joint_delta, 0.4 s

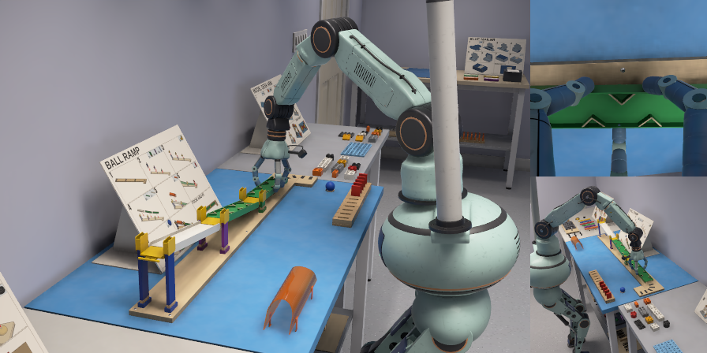R joints 35 47 86 14 43 -104, 457 -309 43, 3 8 -100, 51 86 9, 66, tips 0 -39 146, 34 19 146, -40 24 147. Torso joints 272. Base. Camera -101 1548 679, 29 -91 -30, -95 -30 2

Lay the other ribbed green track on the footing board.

R495508482480523521484t500505498i490499498m517491496 B500500500
